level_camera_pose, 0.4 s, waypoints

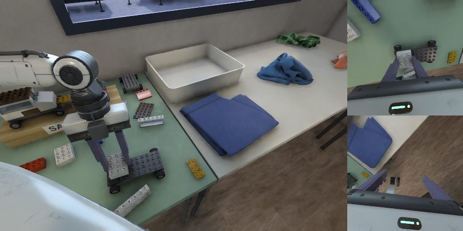R 442 156 205, 0 100 0, 90 0 -44, 128. L -157 400 198, 8 97 -23, 94 0 33, 46. Base. Head 24 47. Camera 465, 0 73 69, 100 0 0
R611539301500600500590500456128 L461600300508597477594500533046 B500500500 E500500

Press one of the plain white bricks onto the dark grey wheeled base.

L462600298508597476595500532036
